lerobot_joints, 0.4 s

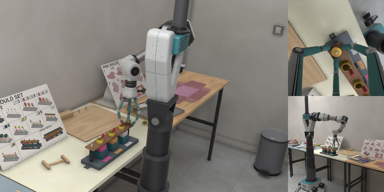R joints 64 79 -102 123 -117 63 120, 274 -316 907, -1 0 -100, -37 93 0, 37, tips 0 -25 199, 22 12 200, -21 13 200. Torso joints 540. Base. Camera -386 1265 1705, 32 -88 -35, -92 -38 9
{"j1.pos": 63.8, "j2.pos": 79.1, "j3.pos": -101.8, "j4.pos": 122.9, "j5.pos": -116.9, "j6.pos": 62.6, "j7.pos": 119.6, "grip.pos": 21, "thumb_x.pos": 0.0, "thumb_y.pos": -24.8, "thumb_z.pos": 199.4, "index_x.pos": 22.2, "index_y.pos": 11.9, "index_z.pos": 199.7, "middle_x.pos": -21.3, "middle_y.pos": 12.8, "middle_z.pos": 199.5, "t1.pos": 540.3, "forward.pos": 0.0, "left.pos": 0.0, "turn_left.pos": 0.0}

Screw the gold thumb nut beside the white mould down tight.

{"j1.pos": 63.7, "j2.pos": 79.0, "j3.pos": -101.9, "j4.pos": 122.9, "j5.pos": -117.0, "j6.pos": 62.6, "j7.pos": 118.2, "grip.pos": 16, "thumb_x.pos": 0.0, "thumb_y.pos": -20.4, "thumb_z.pos": 199.3, "index_x.pos": 17.1, "index_y.pos": 10.2, "index_z.pos": 199.6, "middle_x.pos": -17.5, "middle_y.pos": 9.7, "middle_z.pos": 199.5, "t1.pos": 540.3, "forward.pos": 0.0, "left.pos": 0.0, "turn_left.pos": 0.0}
